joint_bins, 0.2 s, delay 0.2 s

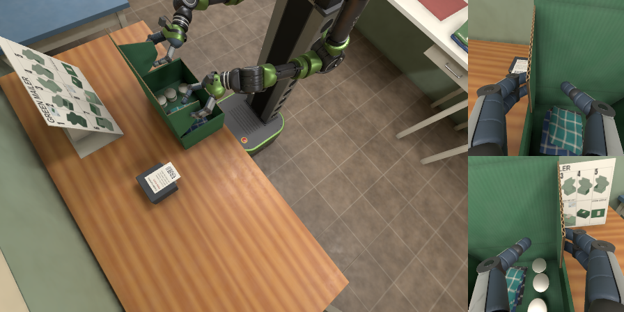R joints 0 -20 121 54 -51 49, 537 -149 245, 90 -1 -43, -1 -100 0, 46, tips 0 -32 146, 12 31 147, -12 31 147. L joints -9 -19 120 48 -45 56, 538 108 244, 91 0 -42, 0 -100 0, 46, tips 0 32 145, 12 -30 147, -12 -31 147. Torso joints 715. Base. Camera 727 479 934, -28 -19 -94, -79 60 12

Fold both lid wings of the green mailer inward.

129 128 128 128 128 127 91 128 129 128 128 128 128 128 127 128 128 128 128 128 128 128 92 128 128 128 128 128 128 128 128 128 128 128 128 128
